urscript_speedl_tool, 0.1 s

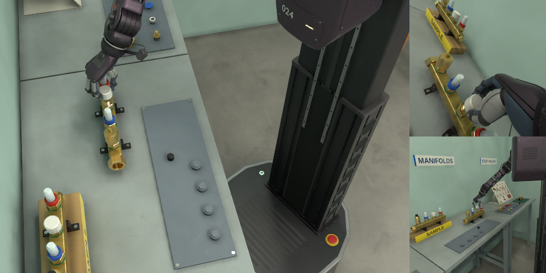R -259 994 885, 0 100 0, -80 0 -60, 25, tips 12 19 104, 20 57 106, 5 58 105, -8 35 47, -18 35 43. Base. Camera 1123, 0 80 60, 100 0 0

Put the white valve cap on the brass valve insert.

speedl(in_tool([-0.004, 0.000, 0.017, 0.00, 0.00, 0.00]), a=5)
rq_move(221)
set_thumb([0.000, 0.000, 0.000])
set_index([0.000, 0.000, 0.000])
set_middle([0.000, 0.000, 0.000])
set_ring([0.000, 0.000, 0.000])
set_little([0.000, 0.000, 0.000])
set_base([0.000, 0.000, 0.00])
